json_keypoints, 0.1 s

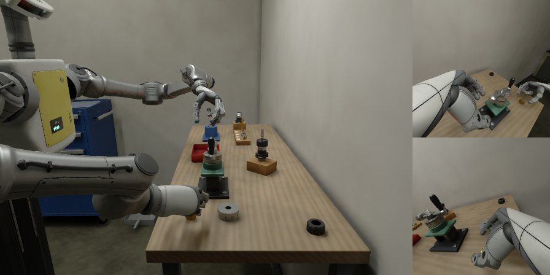R 527 -246 58, 17 80 -58, 98 -20 0, 29, tips 13 19 134, 16 82 135, 7 47 80, -11 43 71. L 594 59 204, -30 -58 -76, -89 46 0, 45, tips 14 -20 134, 25 -81 135, 6 -81 135, -11 -43 71. Camera 523 -889 413, 7 96 -28, 100 -9 -3
{"right": {"points": [506.7, -341.8, 127.5, 502.7, -240.7, 58.4, 550.9, -250.8, 58.4], "thumb": [13.4, 19.1, 134.1], "index": [16.4, 82.2, 135.5], "middle": [6.8, 47.0, 80.4], "ring": [-10.7, 43.3, 71.1]}, "left": {"points": [630.7, 128.8, 295.1, 565.7, 74.3, 204.3, 622.9, 44.4, 204.3], "thumb": [13.7, -20.4, 133.6], "index": [25.5, -81.3, 135.4], "middle": [6.4, -81.1, 135.4], "ring": [-10.8, -43.5, 71.5]}}

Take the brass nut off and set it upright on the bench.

{"right": {"points": [503.3, -344.8, 108.6, 499.3, -243.6, 39.6, 547.9, -253.8, 39.6], "thumb": [13.5, 19.2, 134.5], "index": [16.3, 82.0, 135.5], "middle": [7.0, 46.8, 80.1], "ring": [-10.8, 43.8, 70.5]}, "left": {"points": [630.5, 128.7, 294.9, 565.5, 74.1, 204.1, 622.8, 44.2, 204.1], "thumb": [13.2, -20.3, 133.6], "index": [25.7, -81.7, 135.6], "middle": [6.4, -80.8, 135.0], "ring": [-10.8, -43.5, 72.2]}}
